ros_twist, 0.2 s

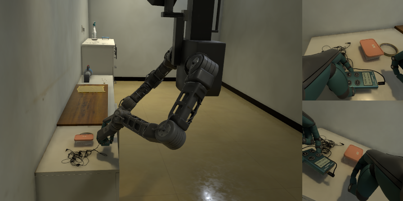R 456 -147 46, 11 25 -96, 99 -2 11, 0, tips 17 39 106, 19 51 107, 7 44 68, -10 41 60. L 466 -20 60, -12 -50 -86, -98 -8 18, 22, tips 3 -24 122, 15 -77 125, 6 -45 62, -10 -43 56. Base. Camera 452 1412 715, -15 -95 -28, -99 15 4

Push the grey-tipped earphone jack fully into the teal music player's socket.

right_twist: {linear: {x: -0.010, y: -0.045, z: -0.101}, angular: {x: 0.02, y: 0.36, z: 0.02}}
right_gripper: {position: 0.000}
right_thumb: {thumb_x: 0.000, thumb_y: 0.000, thumb_z: 0.000}
right_index: {index_x: 0.000, index_y: 0.000, index_z: 0.000}
right_middle: {middle_x: 0.000, middle_y: 0.000, middle_z: 0.000}
right_ring: {ring_x: 0.000, ring_y: 0.000, ring_z: 0.000}
left_twist: {linear: {x: -0.010, y: -0.079, z: -0.095}, angular: {x: -0.03, y: -0.55, z: -0.01}}
left_gripper: {position: 0.007}
left_thumb: {thumb_x: 0.000, thumb_y: 0.000, thumb_z: 0.000}
left_index: {index_x: 0.000, index_y: 0.000, index_z: 0.000}
left_middle: {middle_x: 0.000, middle_y: 0.000, middle_z: 0.000}
left_ring: {ring_x: 0.000, ring_y: 0.000, ring_z: 0.000}
cmd_vel: {linear: {x: 0.000, y: 0.000}, angular: {z: 0.00}}
